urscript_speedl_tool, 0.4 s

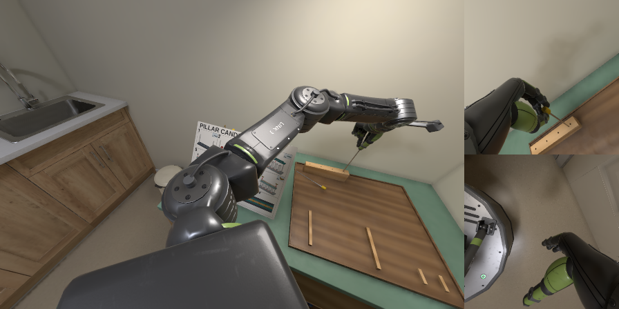R 193 990 -373, -74 67 1, 67 74 -8, 96, tips 15 -12 123, 21 106 124, 4 106 125, -13 107 122, -28 104 102. L 527 395 493, 3 100 4, -44 4 -90, 2, tips 14 -36 124, 25 -57 126, 6 -49 123, -9 -40 59, -21 -39 54. Base. Head 73 42. Camera 1427, 0 67 74, 100 0 0

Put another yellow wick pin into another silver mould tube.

speedl(in_tool([0.000, 0.000, 0.000, 0.00, 0.00, 0.00]), a=5) # right
rq_move(0) # right
set_thumb([0.000, 0.000, 0.000]) # right
set_index([0.000, 0.000, 0.000]) # right
set_middle([0.000, 0.000, 0.000]) # right
set_ring([0.000, 0.000, 0.000]) # right
set_little([0.000, 0.000, 0.000]) # right
speedl(in_tool([-0.041, 0.002, -0.068, 0.00, 0.00, 0.00]), a=5) # left
rq_move(255) # left
set_thumb([0.002, -0.001, -0.001]) # left
set_index([-0.001, 0.004, 0.001]) # left
set_middle([0.000, 0.000, 0.000]) # left
set_ring([-0.001, -0.002, -0.002]) # left
set_little([0.000, -0.002, -0.002]) # left
set_base([0.000, 0.000, 0.000])
set_head([0.00, 0.00])
